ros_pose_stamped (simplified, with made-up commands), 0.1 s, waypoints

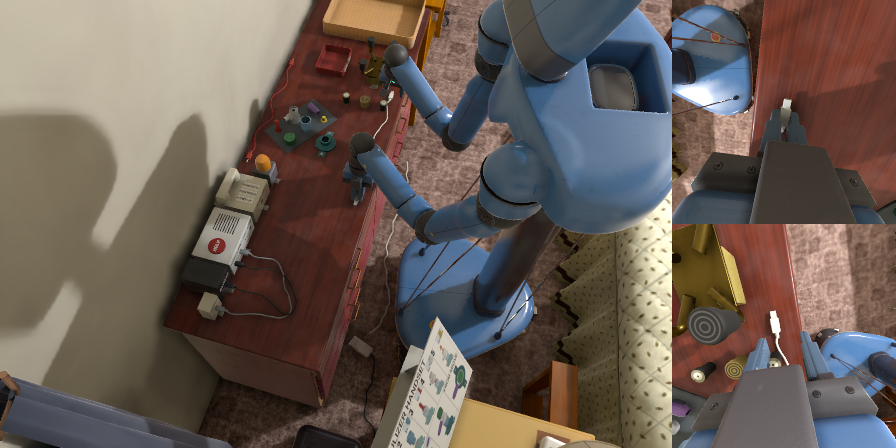R 329 -509 64, -3 -27 -96, -98 18 -2, 46. L 417 -80 22, 3 18 -98, 99 -17 0, 13. Base. Camera 336 838 1470, 8 -48 -87, -99 -12 -3
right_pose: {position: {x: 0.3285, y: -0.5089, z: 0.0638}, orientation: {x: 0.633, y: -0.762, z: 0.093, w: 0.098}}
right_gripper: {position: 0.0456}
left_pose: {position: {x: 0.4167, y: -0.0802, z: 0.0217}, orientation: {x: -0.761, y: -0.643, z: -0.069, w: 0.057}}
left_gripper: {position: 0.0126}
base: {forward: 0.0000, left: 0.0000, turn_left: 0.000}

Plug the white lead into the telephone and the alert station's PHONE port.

right_pose: {position: {x: 0.3283, y: -0.5253, z: 0.0208}, orientation: {x: 0.631, y: -0.765, z: 0.087, w: 0.099}}
left_pose: {position: {x: 0.4164, y: -0.0811, z: 0.0216}, orientation: {x: -0.761, y: -0.643, z: -0.068, w: 0.055}}
left_gripper: {position: 0.0000}
base: {forward: 0.0003, left: 0.0003, turn_left: 0.000}
